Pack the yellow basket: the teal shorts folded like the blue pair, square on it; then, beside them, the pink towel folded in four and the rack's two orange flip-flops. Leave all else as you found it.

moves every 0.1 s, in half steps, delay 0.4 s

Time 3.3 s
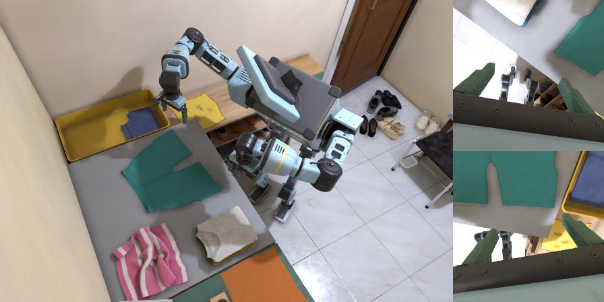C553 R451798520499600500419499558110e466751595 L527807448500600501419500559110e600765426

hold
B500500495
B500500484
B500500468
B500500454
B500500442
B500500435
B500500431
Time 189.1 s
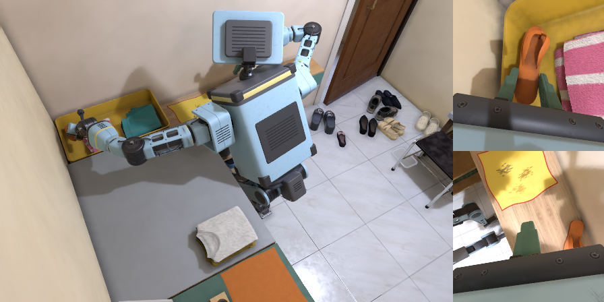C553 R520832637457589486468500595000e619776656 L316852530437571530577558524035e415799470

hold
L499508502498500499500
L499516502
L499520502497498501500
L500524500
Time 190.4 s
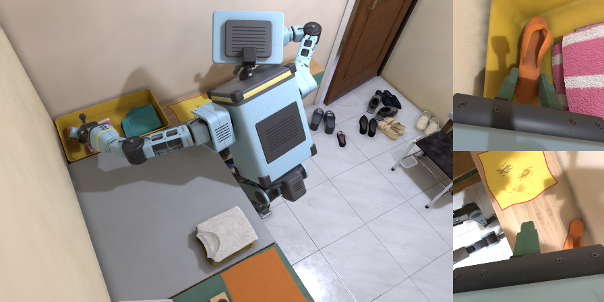C553 R520832637457589486468500595000e619776656 L316860530436571528576559526035e414802473

hold
L500498500
hold
hold
hold
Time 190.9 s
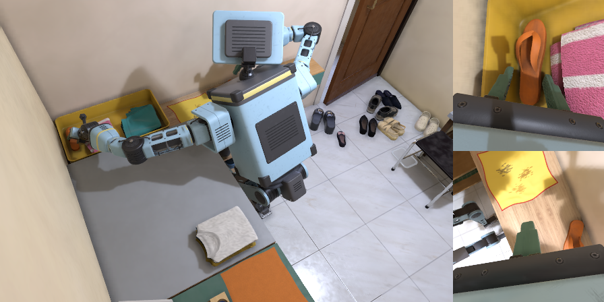C553 R520832637457589486468500595000e620776656 L316861531436572528577559524056e414802474

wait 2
L508486497499498497500
L517472497496496494500
L521466497496496494500
L521466499496496494500
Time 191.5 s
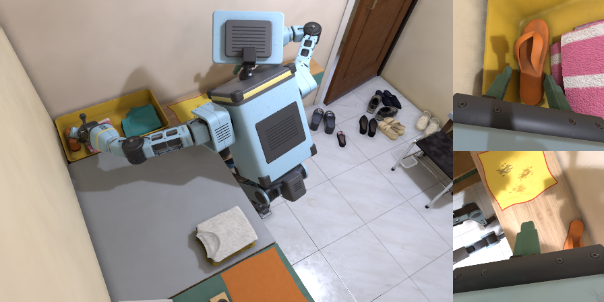C553 R520832637457589486468500595000e619776656 L316861531436572528577559524056e413802474

L516462499493492492500
L512456504490490488500
L511452505490488488500e490480520
L512452504489486490500
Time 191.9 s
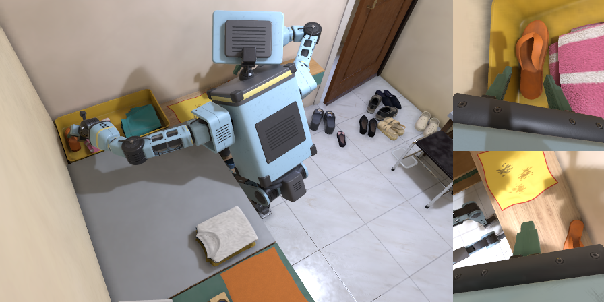C553 R520832637457589486468500595000e619776656 L318857530438574525578557524056e414800472

L513450502489486490500
L513452502488488487500
L511452501488488487500
L512456504490488488500
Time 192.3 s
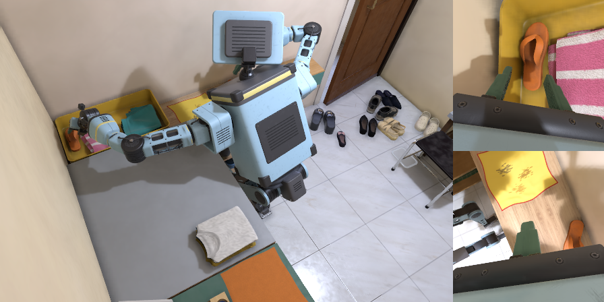C553 R520832637457589486468500595000e619776656 L322846531442580516581553527056e413797473

L508474502494492495500
L502490501
hold
hold
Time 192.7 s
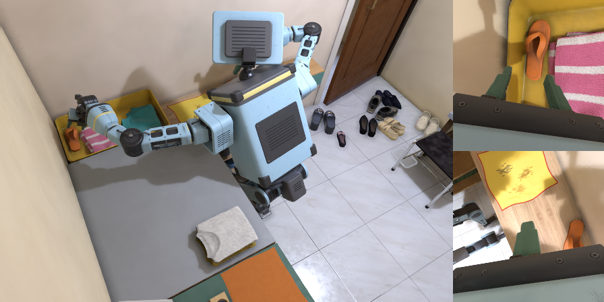C553 R520832637457589486468500595000e619776656 L325835531448586504582548530056e411794479

R507510513503502499510 L532492512498498495500
R512518524503504499517 L564480524497498492500
R515520528503504499500 L577474530497498492500
R515520528505504498509 L578476528498496490500
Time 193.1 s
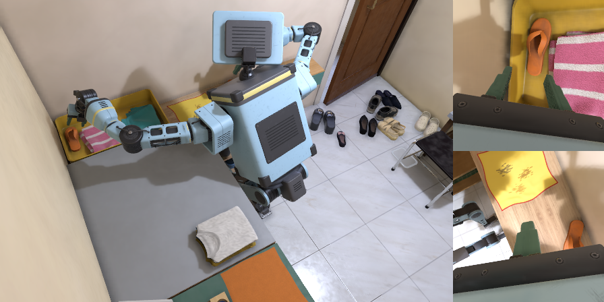C553 R520832637457589486468500595000e619776656 L325832531450587500582547532056e411792481

R515522528505504498500 L576478527499496488500
R515522528505504498508 L576476527498498490500
R515522528505504498500 L577476530496498489500
R515520528505504498509 L577476530496498489500e497488510
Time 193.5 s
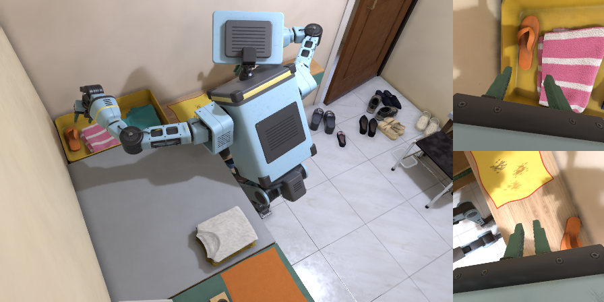C553 R522835641457590488470498595017e622778656 L336828535454589498584544532056e411792479

R515520528505504498500 L577476530498498490500e498486508
R515520528505504498508 L578476528498498490500
R515522528503504499500 L578476528496498489500
R513522527503504499504 L577476530499496488500
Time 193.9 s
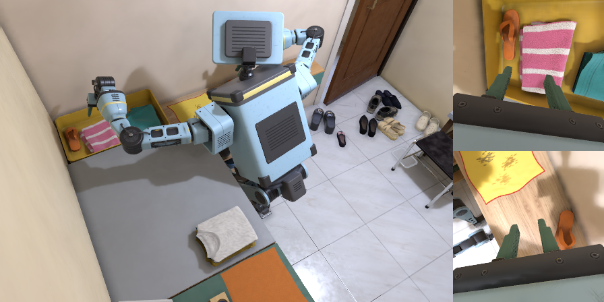C553 R526840647458591493473495596033e625780655 L353823541461592495586539534056e411791478

R513520527504504497500 L578484528503496490500
R515518523504504497504 L578492524505496491500
R514520521504504497500 L579496522506496492500
R513520522504504497505 L578496524506496492500e498494508
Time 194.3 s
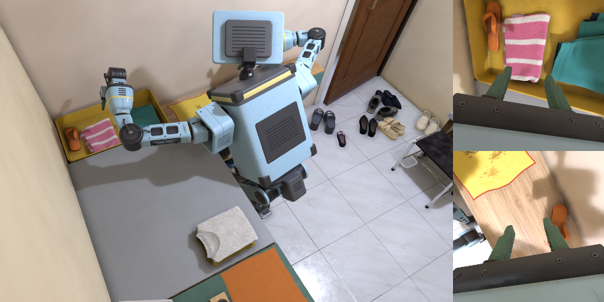C553 R529844653459591497476492597050e627782654 L370818547467594493588533534056e411788481

R513520522504504497500 L577496526506496492500e498490508
R513520522502504496504 L577496526506496492500
R513520522502504496500 L578496524506496492500
R513518522504504497504 L578496524506496492500e497486514
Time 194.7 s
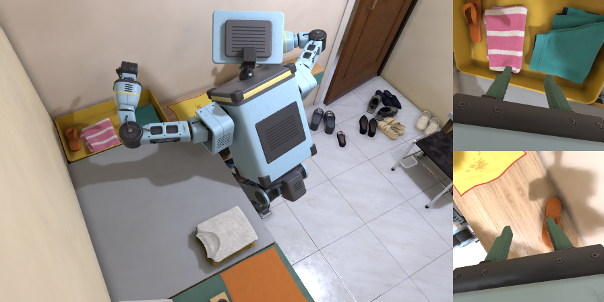C553 R532849658460592501479490597058e629784653 L387815553473596495588527538056e410788483

R513518522504504497500 L578496524507496490500e496482516
R515520523504504497505e500500500 L578496524509494491500e495488522
R515522523502504496500 L576496523506494492500e495496527
R513516522504504497504 L575494525506496492500e498492530
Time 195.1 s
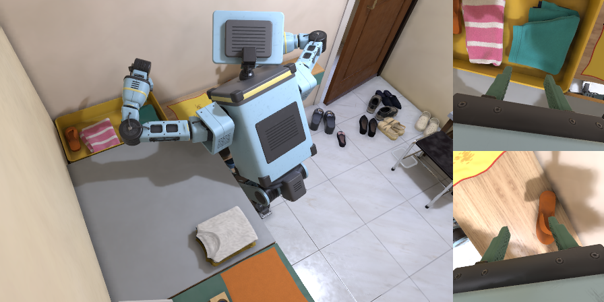C553 R535853663463593503481489598067e630786653 L403814558478598499588520542056e410787486

R514520521504504497500 L575496525506496492500e497490532
R511518522504504497500 L570496522507496495500
R507512513 L545498514505498496500
hold
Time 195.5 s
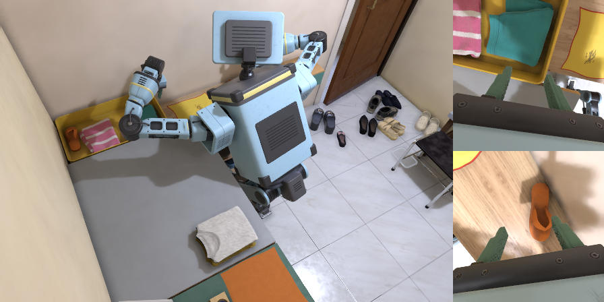C553 R538857668465593507484487598076e630786653 L421813563484599503587513547056e409784491

hold
L498500499
R501502503498502499503
R504520509495508502500
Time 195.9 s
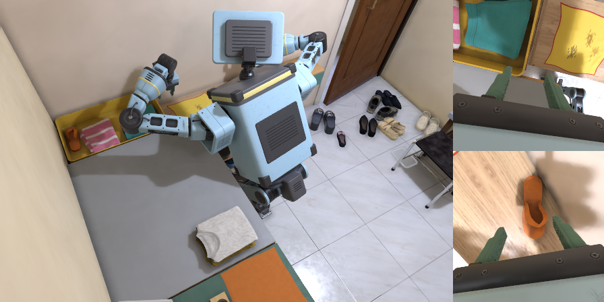C553 R540861672467594509486485598080e630787653 L434812567487599507587508549056e409782497

R506540514489516504500
R508548515488520505500 L500500500
R507548517488518505503
R507546517488518505500
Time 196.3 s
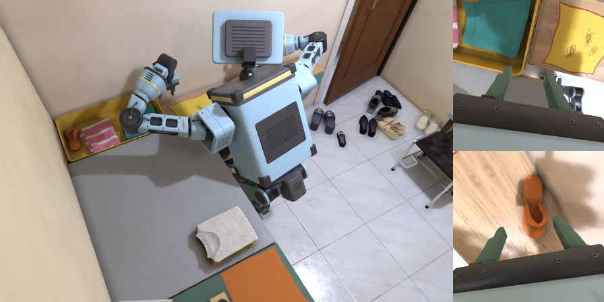C553 R540861672467594509486485598080e630787653 L434812567488599507587507549056e409782497

R506544514488518505500
R504528509492512503500
hold
hold
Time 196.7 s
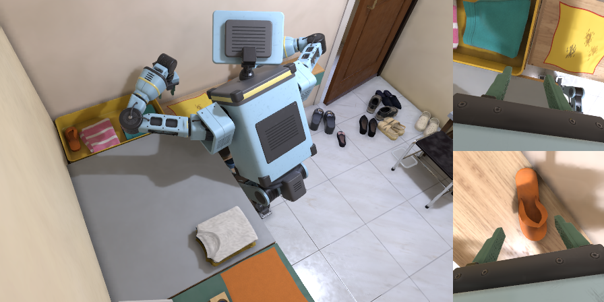C553 R542869675465594506498493600086e629790654 L434812567488599507587507549056e409782497

hold
R497514501
R496530500
R496538500e482506509
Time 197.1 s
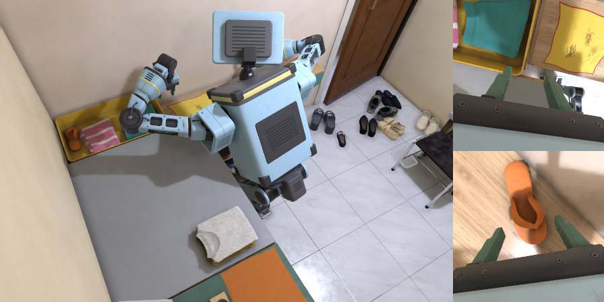C553 R543877678463593503509500600086e628792654 L434812567488599507587507549056e409782497

R496538500500500500497
R496534500
R498532499e492522503
R498520499
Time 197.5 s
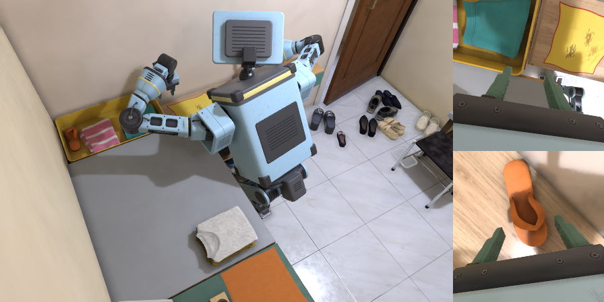C553 R542879678463593503508500600086e627793655 L434812567488599507587507549056e409782497

R500508500
hold
hold
R500500500500500500495
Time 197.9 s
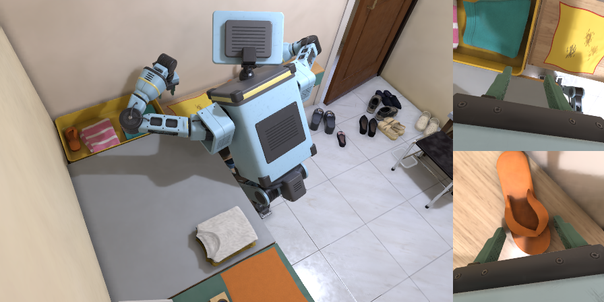C553 R541887678463593503508500600083e624796656 L434812567488599507587507549056e409782497

hold
R500500500500500500495
R500500500500500500495
R500500500500500500495
R500500500502500501495
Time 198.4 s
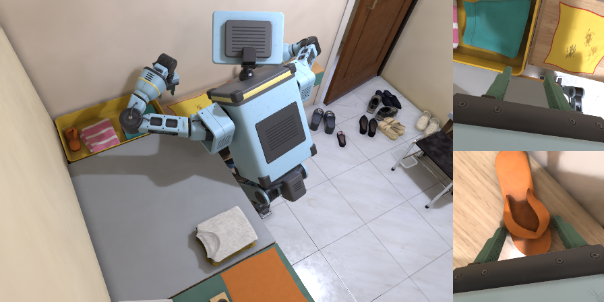C553 R541888678463593503508500600079e624797656 L434812567488599507587507549056e409782497

R500500500500500500495
R500502500500500500495
R500502500500500500495
hold
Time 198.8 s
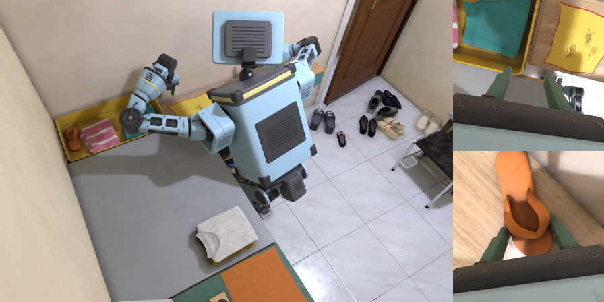C553 R541888678463593503508500600069e624797656 L434812567488599507587507549056e409782497

R500502500500500500495
hold
R500502500500500500495
hold
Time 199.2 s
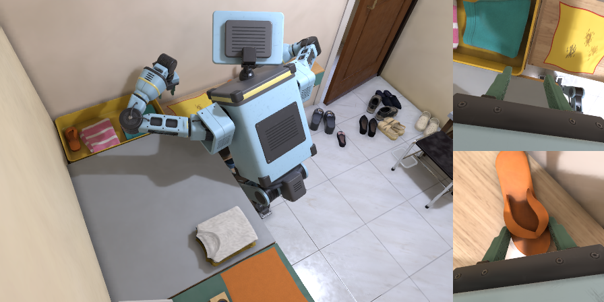C553 R541888678463593503508500600064e624797656 L434812567488599507587507549056e409782497

R499500502500500500495
R499500502500500500504
hold
R500500500500500500504
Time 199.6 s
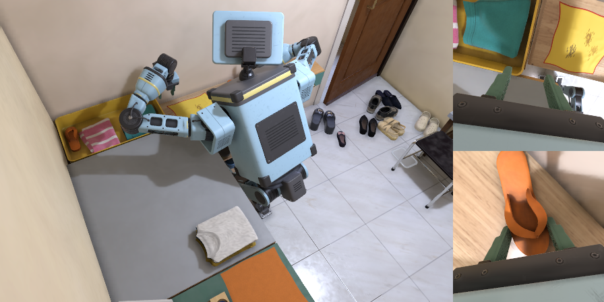C553 R541888678463593503508500600060e624797656 L434812567488599507587507549056e409782497

R500498500
R501486498500500500504
R502472496
R505466496500500500504
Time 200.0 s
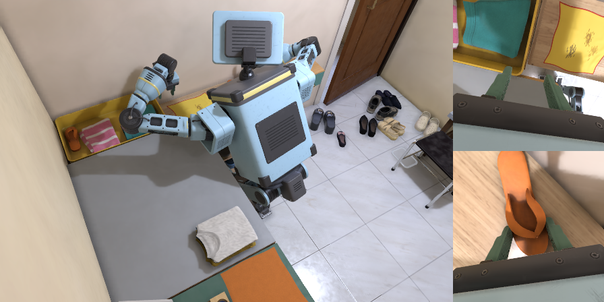C553 R541888678463593503508500600056e624797656 L434812567488599507587507549056e409782497

R503462495
R497454485500494500504
R493446474500486500500
R490440470500484500500
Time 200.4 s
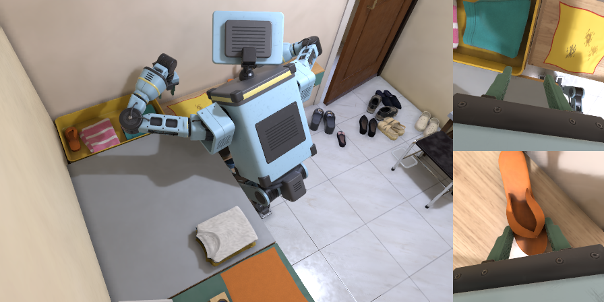C553 R541884677463593503508500600053e625796656 L434812567488599507587507549056e409782497

R489438470499484502504
R490440470499484502500
R490440470500484500500e506480496
R490442470498484499500e501480498
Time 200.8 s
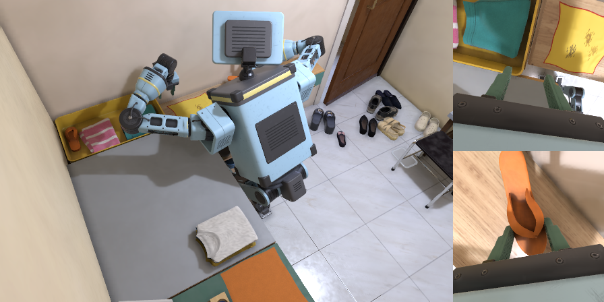C553 R541876674463593502503500600051e629793654 L434812567488599507587507549056e409782497

R489442470498484499500e500482500
R478454464500484500504
R465464462500484500500
R459466461500484500500
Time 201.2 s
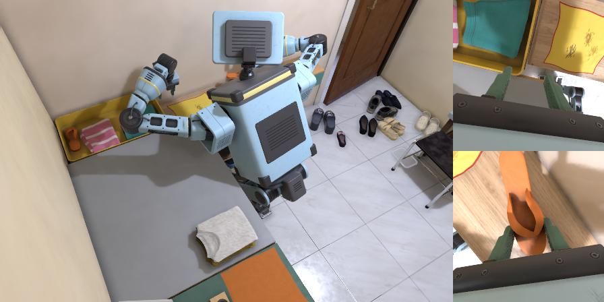C553 R539860667463593497490499599050e632790652 L434812567488599507587507549056e409782497

R459466461500484500500
R460468459499484502500
R459468461499484502500e460478513
R461468462500484500500e455476513
